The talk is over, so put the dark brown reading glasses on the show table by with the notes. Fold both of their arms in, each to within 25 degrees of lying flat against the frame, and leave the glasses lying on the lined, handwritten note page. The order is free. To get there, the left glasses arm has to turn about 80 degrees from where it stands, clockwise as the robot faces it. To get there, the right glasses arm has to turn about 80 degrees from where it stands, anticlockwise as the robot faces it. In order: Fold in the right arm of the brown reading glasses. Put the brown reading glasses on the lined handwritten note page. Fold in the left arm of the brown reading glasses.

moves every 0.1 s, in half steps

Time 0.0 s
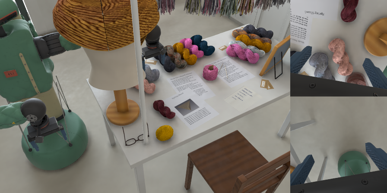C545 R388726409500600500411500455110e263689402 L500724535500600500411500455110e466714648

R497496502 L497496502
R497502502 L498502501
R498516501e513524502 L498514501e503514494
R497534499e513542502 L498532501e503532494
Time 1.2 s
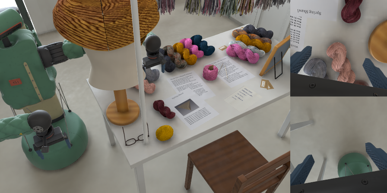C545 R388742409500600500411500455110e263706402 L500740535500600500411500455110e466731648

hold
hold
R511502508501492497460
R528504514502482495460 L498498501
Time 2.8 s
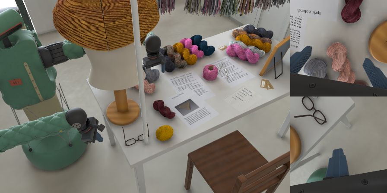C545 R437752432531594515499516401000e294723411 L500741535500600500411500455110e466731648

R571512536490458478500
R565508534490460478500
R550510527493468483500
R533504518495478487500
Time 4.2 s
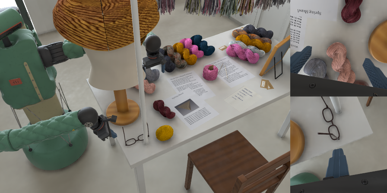C545 R451755439540590518530506405000e304729416 L500740535500600500411500455110e466731648

hold
R508508507497494499500 L502500492497508504460
R522520515495488498500 L506502483495518507460
R536526523494484497500 L512506473492528511460
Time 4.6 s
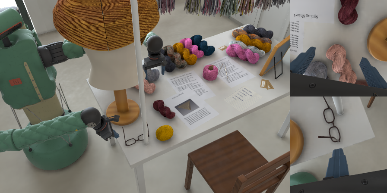C545 R454758441539590519535504406000e307730418 L501741533496600498407496463084e466730647

R542524527494486497500 L512508468491532512460
R548518528496492497500 L511506466489532513460
R552516528e562504545 L510506465489532513471
R551522526e561508548 L509506463488532511500e513480465
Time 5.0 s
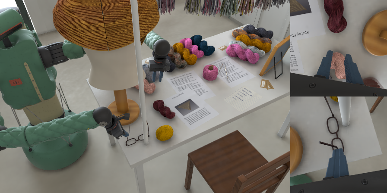C545 R465763446539590519540502408000e317731424 L504744525485599493402484487026e468728642

R545530523 L508506461488532511500e511472466
R537540521e535516529 L507504459485532511500e512464468
R528550517e539534538 L504508459485530511500e510466465
R519546510e535540533 L505504451483534510500e513464458
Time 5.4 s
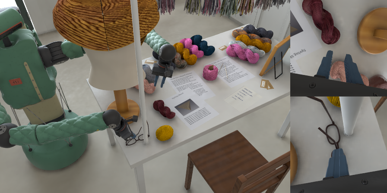C545 R473773450539590519540502408000e324734430 L506746516475596488404476511026e470722637

R510540506 L507504450481534511500
R501524502 L500508452481532511500
R497502502 L499508453483530510500
R490476499 L498506451482530508500e513462449
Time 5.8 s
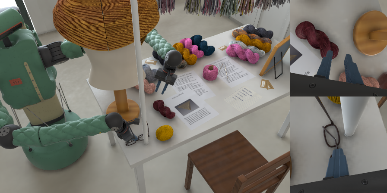C545 R474777450540590519540502408000e326738432 L507748506464592484411471537026e473716630

R483456494 L498506448479530507500e512462447
R471434489 L496504447479530507500
R458420482500500500540 L495506446477528508500
R442420475500500500540e466468473 L492506445477528508500e510464440
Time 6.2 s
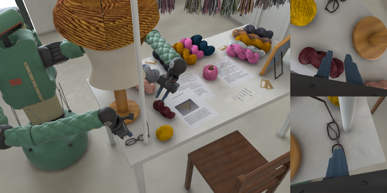C545 R467763447540590518540501408000e321733428 L507750494454586478424474559026e474710621

R430428468500500500540e453472462 L492506445476528507500
R420432464500500500540e448482460 L490504441476526507500
R417436462500500500540e442484462 L488508438476526507500
R419440463501500502540e445484467 L487506436475526505500e511494425
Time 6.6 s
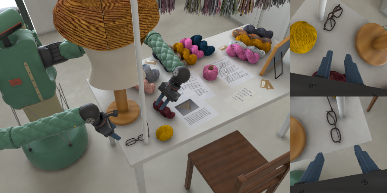C545 R451750439540590518539501408075e307726418 L505753481445579475439482577026e476705610

R423444465501500502540e449488471 L487508436473524506500e508484424
R439448472500498500526e460486479 L486502434473524506500e505472419
R455470482 L484506438475522505500
R477482492 L486504446477518504500
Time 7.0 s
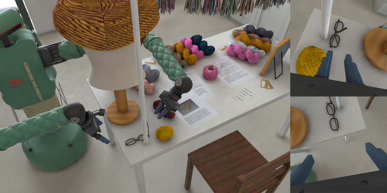C545 R439742434540590518540501408110e296723412 L502754467437572471454495589026e477702597

L489504460483514503500
L495500482491506500500
hold
L495494503
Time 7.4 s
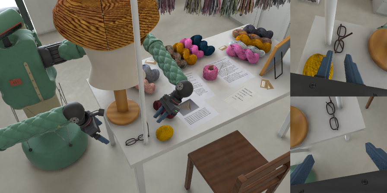C545 R439742434539590518540501408110e295723411 L501755463435569470458500591026e477703592

L494494501500500500500
L495498498
R497498499 L485506494
L473514488
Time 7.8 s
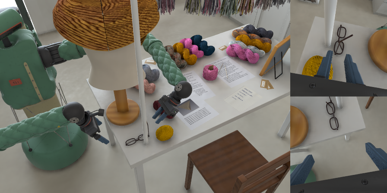C545 R439742434539590518540501408110e295723411 L499757462435569470458500591026e477703592

L462522482
L460524481
L461526483
L469522485
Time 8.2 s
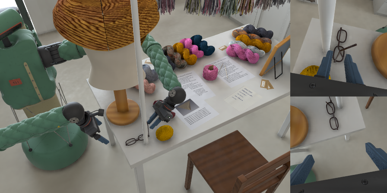C545 R439742434539590518540501408110e295723411 L492763458435569470458500591026e477704591

L474520490
R497496502 L477516492
L485510497
L493500499
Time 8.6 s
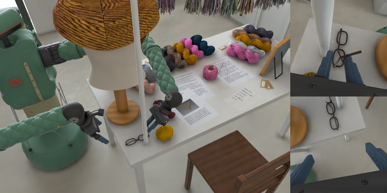C545 R439742434539590518540501408110e295723411 L488766457435569470458500591026e477704590

R498496501
L498494501500500500474
hold
hold
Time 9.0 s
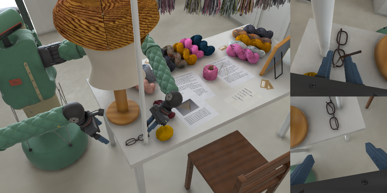C545 R439742434539590518540501408110e295723411 L488766457435569470458500591014e477705590

hold
hold
hold
L498494501
L499482507
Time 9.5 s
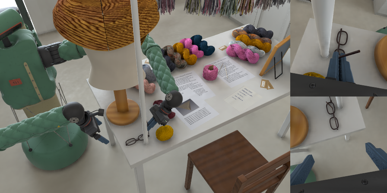C545 R439742434539590518540501408110e295723411 L488766457435569470458500591002e477704590

L503468514
L510454526
L513448536
L512456534
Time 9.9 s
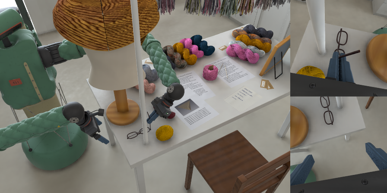C545 R439742434539590518540501408110e295723411 L491757463435569469458500591002e477703595

L509470525
L503482514
hold
hold
hold
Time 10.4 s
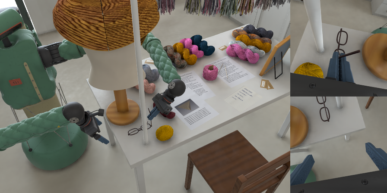C545 R439742434539590518540501408110e295723411 L492755465435569470458500591002e477703598

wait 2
L497494502
L497492502
hold
L497494502
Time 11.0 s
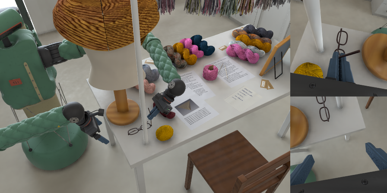C545 R439742434539590518540501408110e295723411 L492754465435569470458500591002e477703598

hold
hold
L507486512500494500500
L519476526500486500500
L537462546500474500500
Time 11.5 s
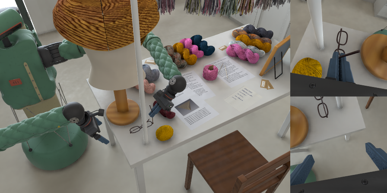C545 R439742434539590518540501408110e295723411 L495751469437569465452500587002e476704602

L553452557500462500500
L564452565500456500500
L573456565500452500500
R498498501 L575464561500450500500
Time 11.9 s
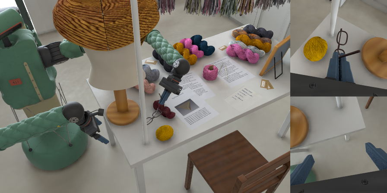C545 R439741434540590518540501408110e295723411 L510742482452569446426500567002e474709620

L578470557500450500500
L579478554500450500500
R497496499 L578482548500450500500
L580488545500450500500
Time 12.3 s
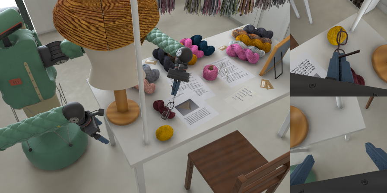C545 R439742434539590518540501408110e295723411 L528739492474569433406499535002e472718633

L582492544500450500500
L580498540502450499500
L581502537502450499500
L579504534499452498500
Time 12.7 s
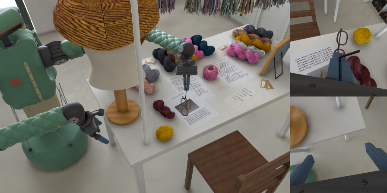C545 R439742434539590518540501408110e295723411 L546739501500570428400499499002e470724639

L580510533499450498500
L578512529500450500500
L576512529502450499500
R497496502 L577514528502450499500
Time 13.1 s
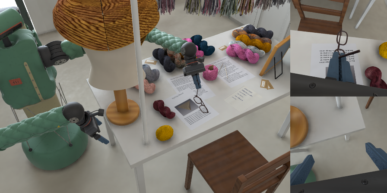C545 R439742434539590518540501408110e295723411 L563743507525570433407499464002e469726640

L575516527501450497500
L575518524499448498500
L573516523500450500500e514468464
L571518524502450499500
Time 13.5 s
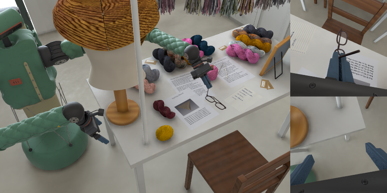C545 R439741434539590518540501408110e295723411 L580747512548570446426499433002e470723638

L571522524502448499500
R498498501 L570518523502450499500
L567516522502450499500
L567516522502448499500
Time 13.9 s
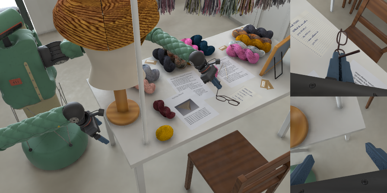C545 R439742434539590518540501408110e295723411 L596752517564570468456499410002e473715629

L563518522502450499500e519454411
L561516523500450500500
L561518523500450500500
L553514521502454499500
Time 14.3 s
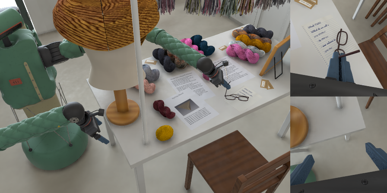C545 R439742434539590518540501408110e295723411 L610757522571570492490499400002e475707613

L541514516502460499500e511466381
L524520510502474499500
L509524504502488499500
L498530505500496500500
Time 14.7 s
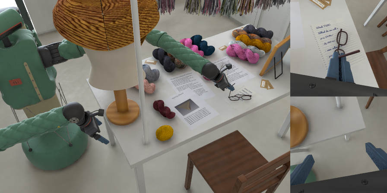C545 R439742434539590518540501408110e295723411 L615763523571570504506500400002e476703600

L495528503e504508463
L494514501e504502463
L495498498502500499522
L497496502500500500500
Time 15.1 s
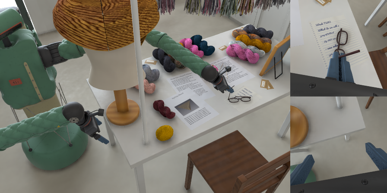C545 R439742434540590518540501408110e295723411 L615766523572570505507500400003e477702598

L497496502
L497496502
L494492501
L485484502
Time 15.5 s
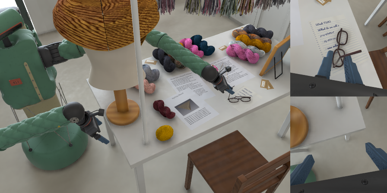C545 R439742434539590518540501408110e295723411 L615766523571570504507500400024e477702599

L475474500
L467466498
L463464500497500499475
L469474502489500497500
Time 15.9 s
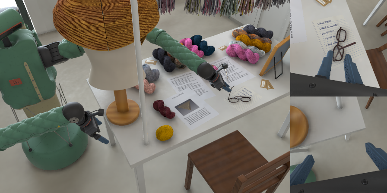C545 R439742434540590518540501408110e295723411 L608760523572569503506498400016e476701605

L473484501481500495500
L479490503480498493500
L483490503484498495500
L488490500489500497500
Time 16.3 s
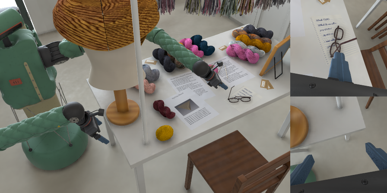C545 R439742434539590518540501408110e295723411 L605759523574567495507485401000e475704615

hold
hold
hold
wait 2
L496494505
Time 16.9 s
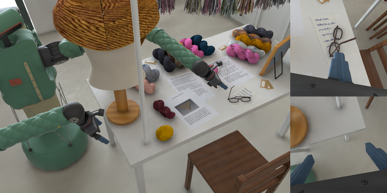C545 R439742434539590518540501408110e295723411 L605759522575566494506484402000e474705616

hold
hold
hold
L513502502497500504500
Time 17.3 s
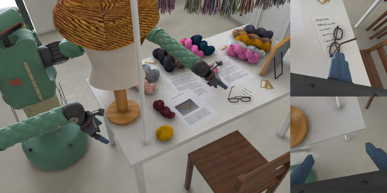C545 R439742434539590518540501408110e295723411 L605758523575566494506484402000e474705616

L531510503495500507500
L546512504497500506500
L554510506
L556516505
